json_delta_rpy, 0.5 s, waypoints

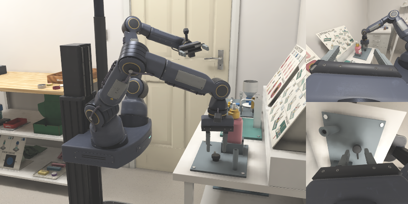R 528 -227 56, 0 0 -100, -98 -21 0, 46. L 361 263 356, 47 -88 -7, -87 -44 -22, 110. Base. Camera 637 -1323 519, -29 92 -26, 95 30 -2

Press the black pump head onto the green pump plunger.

{"right": {"position": {"x": -0.5, "y": 0.2, "z": -28.5}, "rotation": {"roll": 0.0, "pitch": 0.1, "yaw": 0.0}}}
